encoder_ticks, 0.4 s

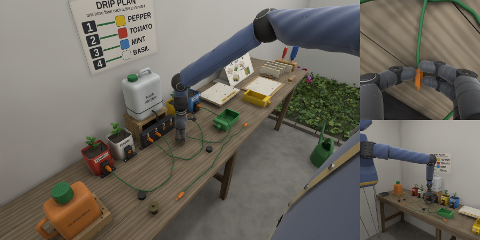R joints 82 31 -122 79 -54 0 7, 816 -258 772, 0 0 -100, -69 73 0, 6, tips 0 -18 158, 15 7 160, -15 14 159. Torso joints 867. Base. Camera 165 292 1566, 61 -51 -61, -65 -76 -2
2986,2397,659,2944,1439,2048,2123,6,0,-18,158,15,7,160,-15,14,159,867,0,0,2048

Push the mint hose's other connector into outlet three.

3004,2399,652,2958,1434,2056,2133,0,0,-1,149,15,-6,153,-15,1,153,866,0,0,2048
